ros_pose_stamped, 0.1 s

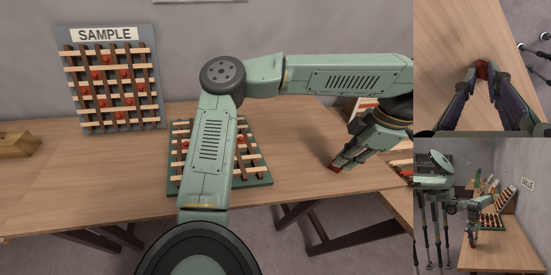R 445 -430 46, 0 0 -100, -86 50 0, 20. Base. Head -7 47. Camera 235 -10 415, 68 -8 -73, -12 -99 0
pose: {position: {x: 0.4451, y: -0.4297, z: 0.0455}, orientation: {x: 0.499, y: -0.867, z: 0.003, w: 0.000}}
gripper: {position: 0.0195}
base: {forward: 0.0000, left: 0.0000, turn_left: 0.000}
head: {pan: -0.123, tilt: 0.819}

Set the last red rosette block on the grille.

pose: {position: {x: 0.4450, y: -0.4299, z: 0.0457}, orientation: {x: 0.499, y: -0.867, z: 0.003, w: 0.000}}
gripper: {position: 0.0068}
head: {pan: -0.125, tilt: 0.819}
